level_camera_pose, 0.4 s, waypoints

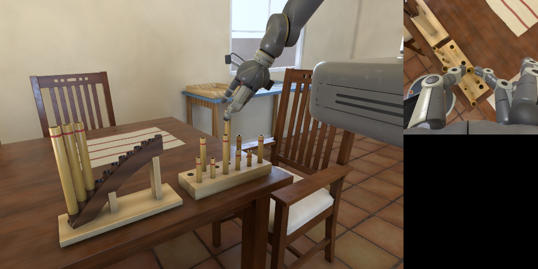R 83 185 764, -52 85 9, 15 -1 99, 13, tips 0 -21 175, 30 112 167, 0 16 178, -30 113 166. Camera 402, -1 32 95, 100 3 0
R521546441448585509515499599013t500500500i500500500m500500500r500500500

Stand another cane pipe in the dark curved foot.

R514524434447585503505500600000t500514495i500490506m500478490r500487508
